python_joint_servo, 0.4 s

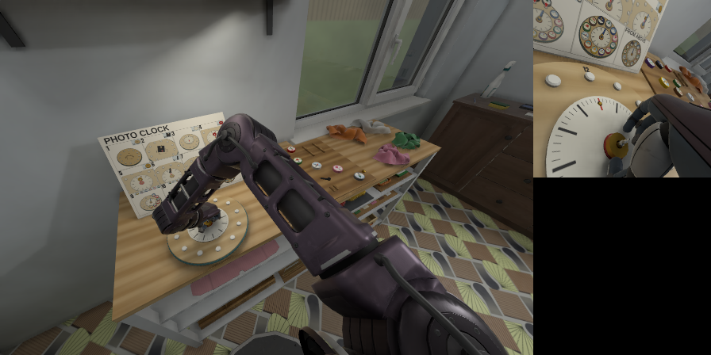R joints 103 1 -137 90 77 -74 145, 522 -46 32, 2 -3 -100, 61 -79 4, 21, tips 12 15 91, 14 61 92, 6 36 59, -8 35 52, -19 34 47. Torso joints 608. Base. Camera 124 -43 555, 64 -37 -67, -50 -87 0
arm.servo_j([1.798, 0.013, -2.399, 1.575, 1.353, -1.287, 2.527])
arm.gripper.move(0.021)
arm.move_thumb(0.012, 0.015, 0.091)
arm.move_index(0.014, 0.061, 0.092)
arm.move_middle(0.006, 0.036, 0.059)
arm.move_ring(-0.008, 0.035, 0.052)
arm.move_little(-0.019, 0.034, 0.047)
torso.move(0.608)
base.move(0.000, 0.000, 0.000)

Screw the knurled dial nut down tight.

arm.servo_j([1.752, 0.293, -2.300, 1.836, 0.808, -1.116, 2.113])
arm.gripper.move(0.019)
arm.move_thumb(0.014, 0.017, 0.091)
arm.move_index(0.013, 0.062, 0.092)
arm.move_middle(0.006, 0.036, 0.062)
arm.move_ring(-0.008, 0.035, 0.054)
arm.move_little(-0.019, 0.034, 0.048)
